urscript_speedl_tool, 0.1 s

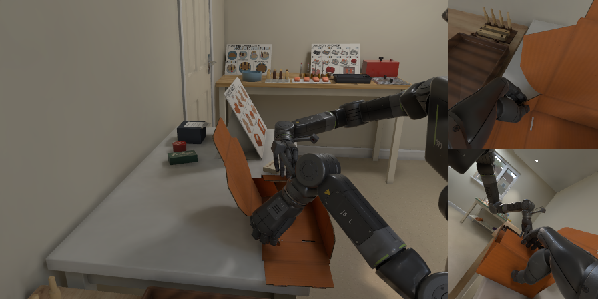R 196 454 973, -8 74 -67, -8 -67 -74, 62, tips 15 8 124, 21 86 125, 4 86 125, -13 86 122, -27 88 109. L 90 471 730, 0 81 59, 83 -33 44, 0, tips 16 -42 123, 20 -54 125, 4 -52 124, -13 -49 121, -28 -51 109. Base. Camera 1330, 0 35 94, 100 1 0

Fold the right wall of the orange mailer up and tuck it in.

speedl(in_tool([0.000, 0.000, 0.000, 0.00, 0.00, 0.00]), a=5) # right
rq_move(91) # right
set_thumb([0.000, 0.000, 0.000]) # right
set_index([0.000, 0.000, 0.000]) # right
set_middle([-0.012, -0.004, 0.001]) # right
set_ring([0.000, 0.000, 0.000]) # right
set_little([0.000, 0.000, 0.000]) # right
speedl(in_tool([-0.020, 0.047, 0.013, 0.38, 0.38, -0.40]), a=5) # left
rq_move(255) # left
set_thumb([0.000, 0.000, 0.000]) # left
set_index([0.000, 0.000, 0.000]) # left
set_middle([0.000, 0.000, 0.000]) # left
set_ring([0.000, 0.000, 0.000]) # left
set_little([0.000, 0.000, 0.000]) # left
set_base([0.000, 0.000, 0.00])
